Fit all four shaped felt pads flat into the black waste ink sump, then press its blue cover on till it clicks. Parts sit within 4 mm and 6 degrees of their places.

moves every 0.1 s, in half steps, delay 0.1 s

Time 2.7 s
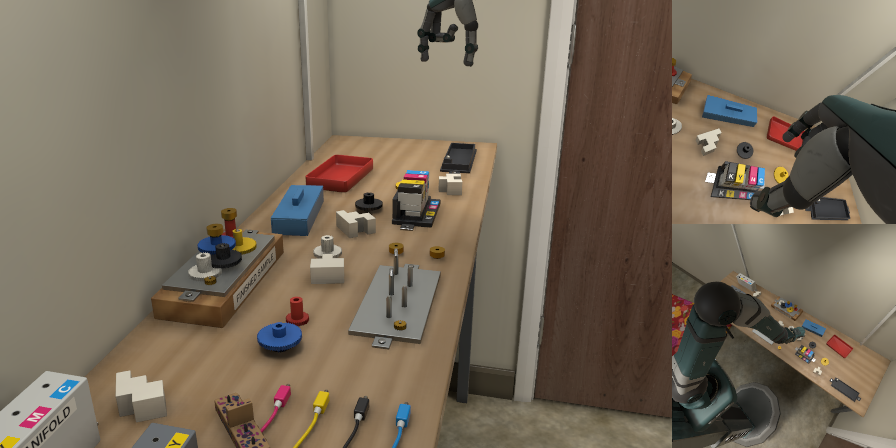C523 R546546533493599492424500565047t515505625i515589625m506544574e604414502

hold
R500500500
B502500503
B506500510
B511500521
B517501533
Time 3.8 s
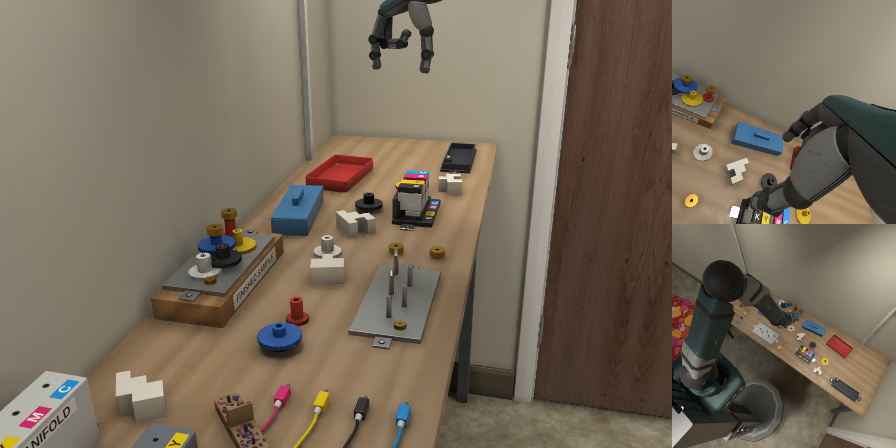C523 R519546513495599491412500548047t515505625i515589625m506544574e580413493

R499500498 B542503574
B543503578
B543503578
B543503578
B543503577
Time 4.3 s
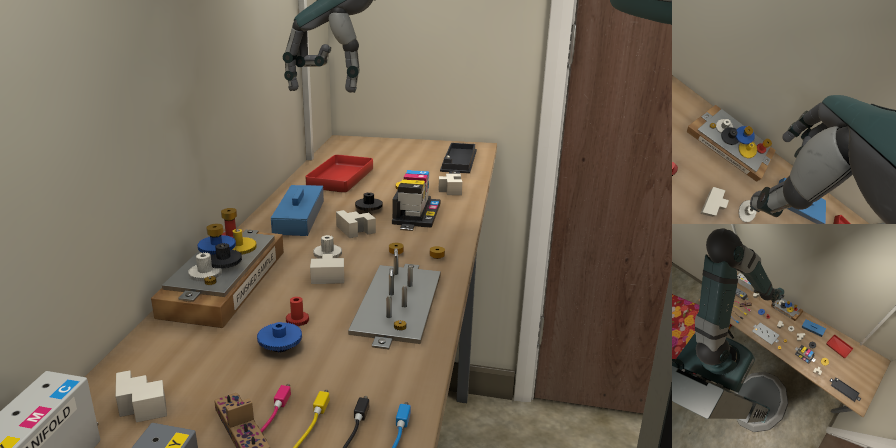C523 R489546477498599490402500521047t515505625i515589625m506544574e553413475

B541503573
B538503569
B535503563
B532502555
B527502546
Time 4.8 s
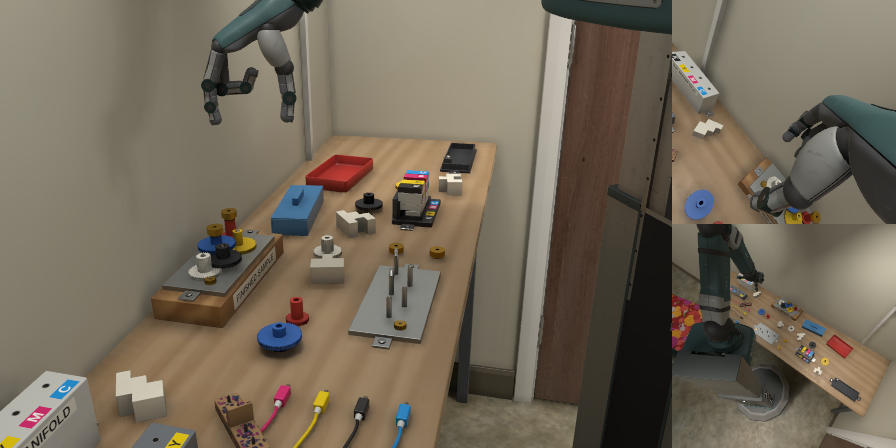C523 R472546437501600490400500494047t515505625i515589625m506544574e535413453

B522501539
R501500502 B517501530
B511501520
B505501510
R501498502
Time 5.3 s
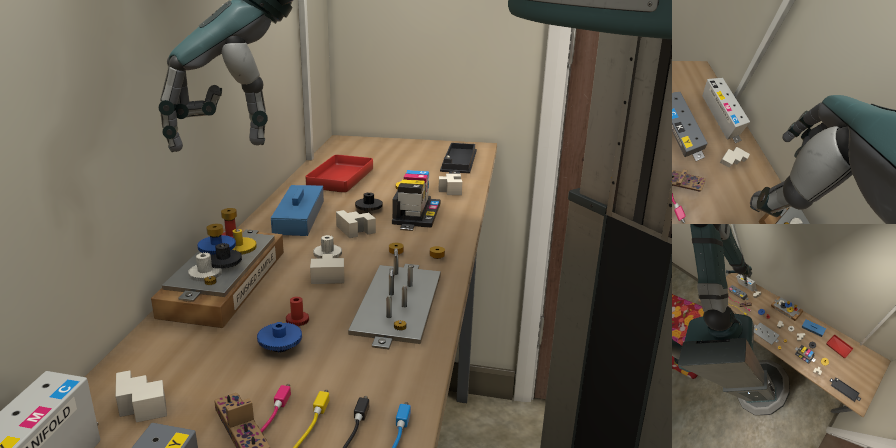C523 R468546418502600490402500482047t515505625i515589625m506544574e529414443

hold
hold
hold
hold
hold
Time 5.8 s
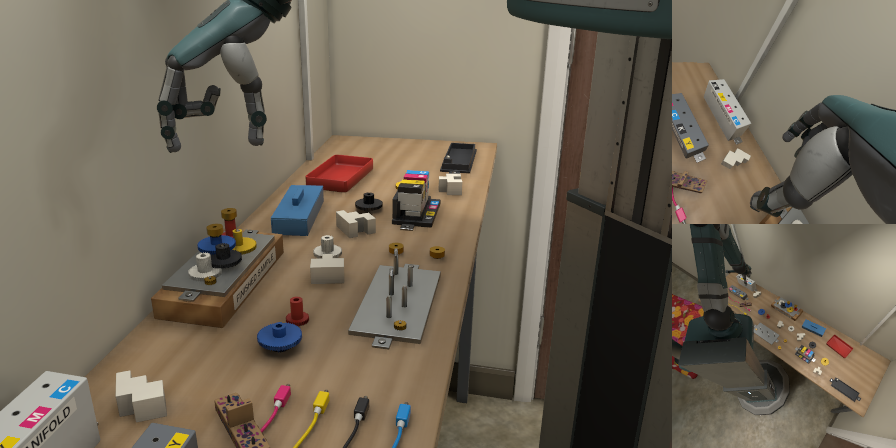C523 R468546418502600490402500482047t515505625i515589625m506544574e529414443

hold
R500504500
R500512500e500512500
R500520500e503522501
R500530500e503532501
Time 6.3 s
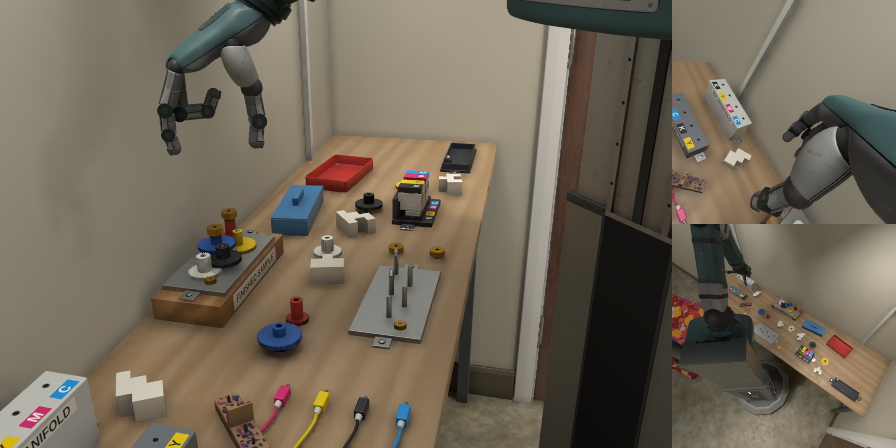C523 R468548418502600490402500482047t515505625i515589625m506544574e529416443

R500538500e500540500
R500548500e496546499
R500552500e493548498
R500550500e493548498
R500544500e497542499
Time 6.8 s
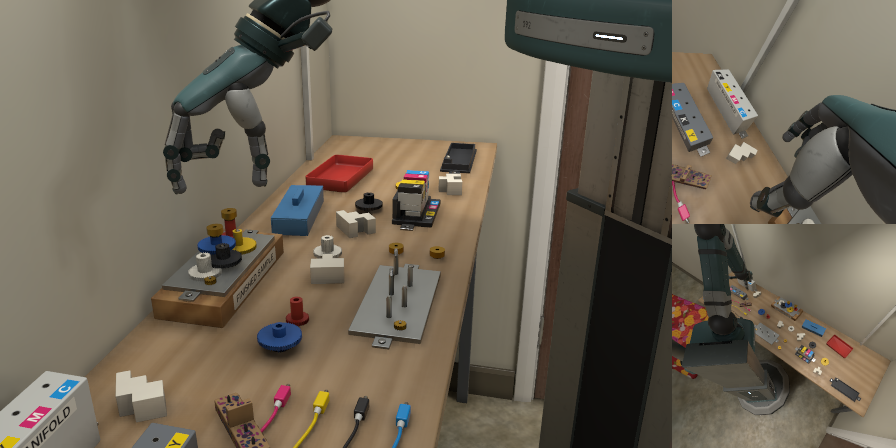C523 R468560418502600490402500482047t515505625i515589625m506544574e528428443

R500536500e503538501
R500538500e503538501
R500542500e500542500
R500542500e500542500
R500540500e501540502
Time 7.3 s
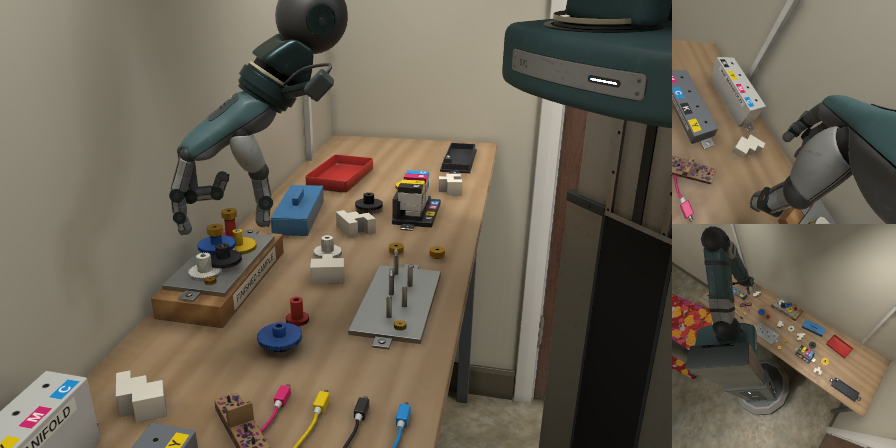C523 R468572418502600490402500482047t515505625i515589625m506544574e528440443

R501540502e500540500
R501538502e500540500
R500540500e500540500
R500542500e500542500
R500540500e500542500
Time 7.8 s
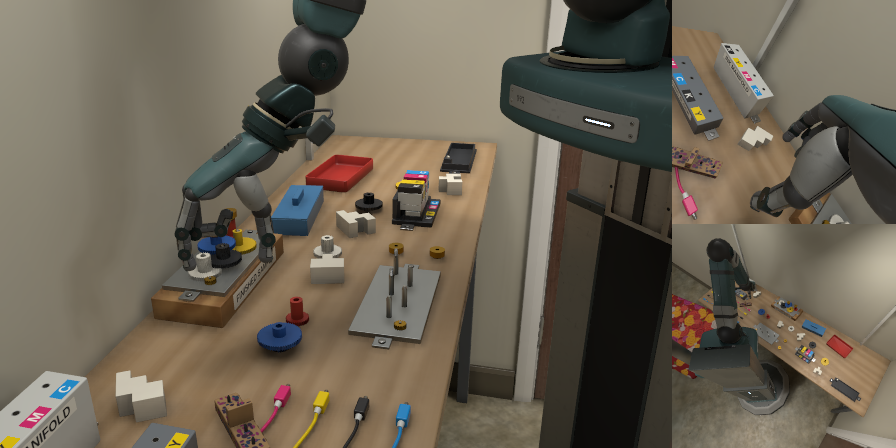C523 R468583418502600490402500482047t515505625i515589625m506544574e528451443

R500538500e502538499
R500540500e500540500
R500540500e500540500
R500540500e500540500
R500538500e500540500
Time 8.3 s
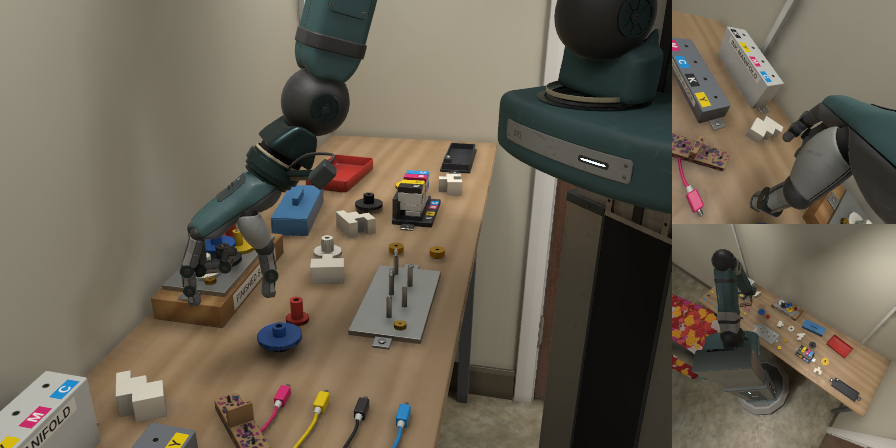C523 R468594418502600490402500482047t515505625i515589625m506544574e528462443

R500536500e503538501
R500530500e507534502
R500522500e509526503
R500510500
hold
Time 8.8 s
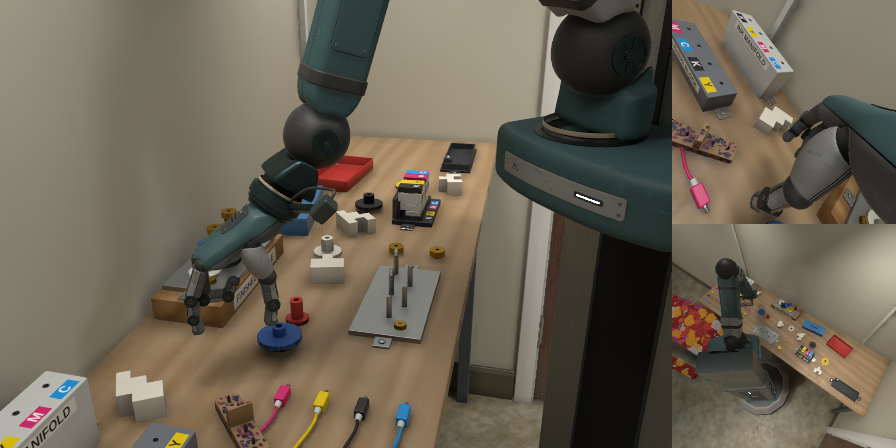C523 R468602418502600490402500482047t515505625i515589625m506544574e529470443

hold
hold
hold
R479506492t500499500
R455512483t501505500i501493500m500500499
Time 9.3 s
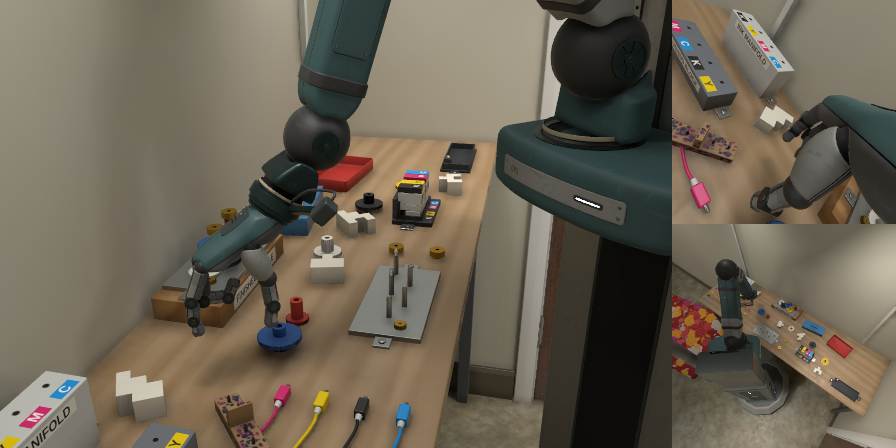C523 R466602418502599490402500482047t515505625i515589625m506544574e528471443

R430518472500498500500t500502500i500498500m500499500
R411524465t501506500i501493500m500500499
R409532464t500500499i500502500m500500501
R416538468500498500500
R443540478
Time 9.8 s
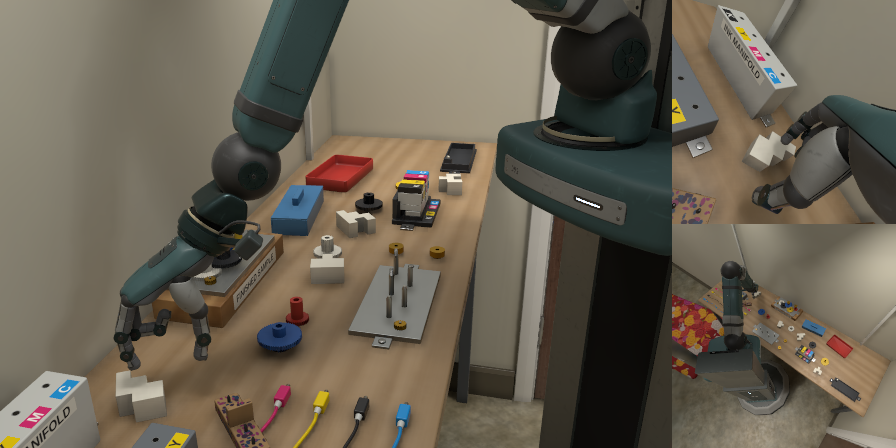C523 R444610409503600491402501481041t515508624i515586625m506544575e517484438

R472540490t500499500
R491530497m500500499
R497518499
R500508500
hold
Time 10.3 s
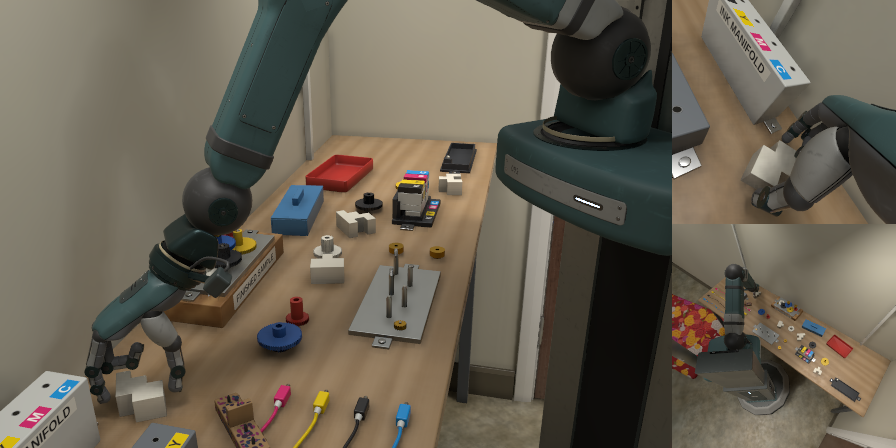C523 R441617407502600491402501481043t515507624i515587625m506544574e513491437

hold
Rt500512500i500488500
hold
Rt500511500i500489500
Rt500499500i500499500
Rt500502499i500495499m500500499
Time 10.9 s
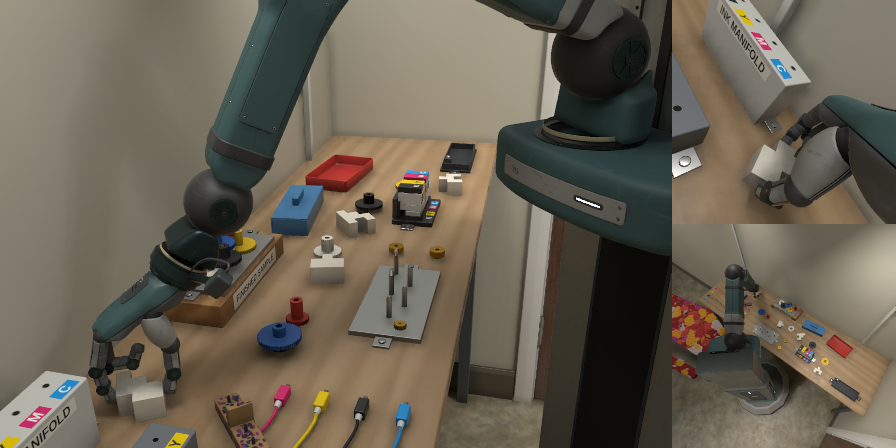C523 R441617407502600491402500481032t515514625i515579626m506544574e513491437

Rt501506499i501492499m500500497
R500502500504494501500i501493499
R499502498511484503500t500509499i501492499m500500497
R501500496516476505500m500500497
R501502496519470507500i500492499m500500497
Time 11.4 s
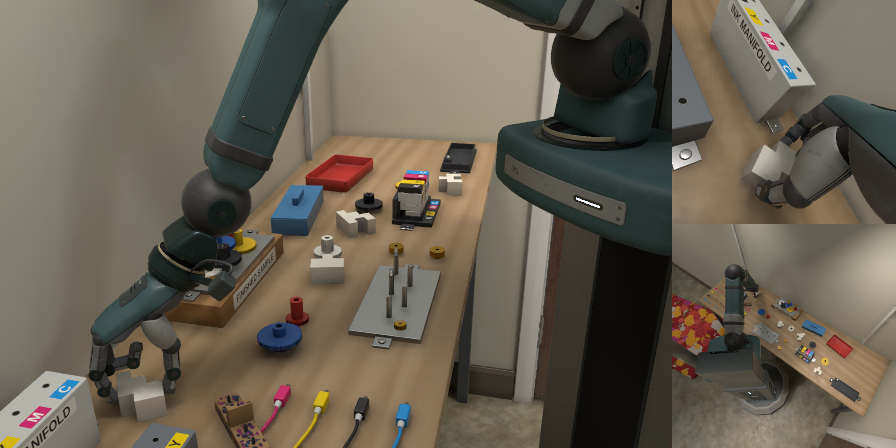C523 R441617407501600498405500470029t516516624i515576625m506544570e513491436

R503502497521468508500m500500497
R503502497520468510500
R503502497518470511500m500500497
R503502497518470511500
R503502497519470513500m500500497
